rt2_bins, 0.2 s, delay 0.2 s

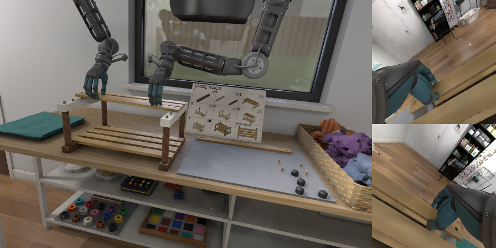R 166 -421 232, 1 0 -100, 100 -1 1, 35, tips 14 21 124, 21 71 125, 4 71 125, -12 70 122. L 169 -169 234, 0 0 -100, -100 1 0, 20, tips 14 -30 123, 21 -68 126, 5 -62 123, -12 -63 121. Base. Camera 988 116 426, -94 -17 -31, -21 98 8

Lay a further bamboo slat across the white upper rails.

0 129 128 126 128 128 128 202 128 128 128 128 128 128 128 128 128 128 128 128 128 128 128 128 128 128 145 128 140 129 128 120 129 128 123 128 128 122 128 128 128 128
